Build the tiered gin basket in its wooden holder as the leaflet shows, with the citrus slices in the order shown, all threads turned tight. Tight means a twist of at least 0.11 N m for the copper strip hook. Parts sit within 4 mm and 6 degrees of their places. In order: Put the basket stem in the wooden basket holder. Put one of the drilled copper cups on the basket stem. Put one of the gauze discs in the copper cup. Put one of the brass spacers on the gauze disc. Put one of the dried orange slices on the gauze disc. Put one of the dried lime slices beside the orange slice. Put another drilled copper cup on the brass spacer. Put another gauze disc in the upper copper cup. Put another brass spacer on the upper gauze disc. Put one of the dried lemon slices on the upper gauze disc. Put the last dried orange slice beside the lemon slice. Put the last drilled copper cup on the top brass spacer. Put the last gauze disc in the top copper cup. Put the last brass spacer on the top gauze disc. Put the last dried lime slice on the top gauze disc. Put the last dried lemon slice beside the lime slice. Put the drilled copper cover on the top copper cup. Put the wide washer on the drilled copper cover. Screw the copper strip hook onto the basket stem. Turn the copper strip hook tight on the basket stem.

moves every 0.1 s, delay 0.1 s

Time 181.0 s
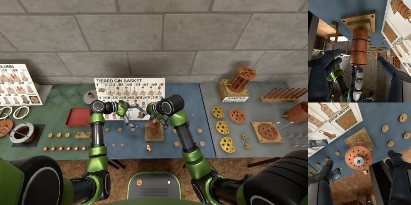C558 R504677330497600499591503458126t500426646i512574647m488572647e555657252 L482685338581551471533501594085t500552646i512450647m488450647e447657253 E500558

L500500499
Re501493498 Le500493500
Re502489497 Le500488500
Re503484495 Le500483501
Re503482494 Le500481501
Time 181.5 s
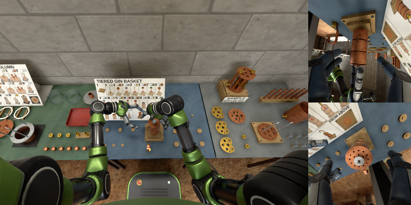C558 R504678330497600499591503458126t500425646i512574647m488574647e556657252 L482687338581551471533501594085t500552646i512450647m488450647e447657253 E500558

Re503479493 Le500478502
R501501499e503476493 Le500476502
Re503474493 Le499474503
Re503473493 Le499473504
